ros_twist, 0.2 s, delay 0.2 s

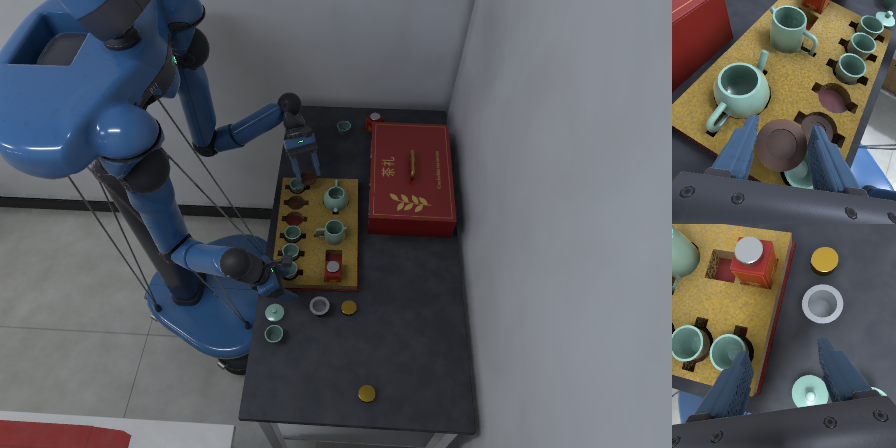R 379 -292 99, 46 21 -86, 40 -91 -1, 68. L 399 102 104, 28 -64 -71, -91 -40 0, 53. Base. Camera 557 -911 1313, -4 56 -82, 100 6 -1

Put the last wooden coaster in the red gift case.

right_twist: {linear: {x: -0.049, y: -0.192, z: -0.030}, angular: {x: -0.02, y: 0.13, z: -0.64}}
right_gripper: {position: 0.068}
left_twist: {linear: {x: -0.064, y: -0.215, z: -0.054}, angular: {x: 0.04, y: -0.01, z: -0.63}}
left_gripper: {position: 0.043}
cmd_vel: {linear: {x: 0.000, y: 0.000}, angular: {z: 0.00}}
